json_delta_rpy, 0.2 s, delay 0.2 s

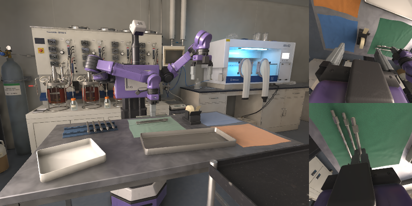R 432 25 65, 0 0 -100, 100 -3 0, 9. L 509 293 281, 0 0 -100, 0 -100 0, 94. Base. Camera 1364 -243 330, -94 28 -20, 29 96 0

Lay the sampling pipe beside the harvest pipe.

{"right": {"position": {"x": 0.1, "y": 0.4, "z": -13.4}, "grip": 0.00}}
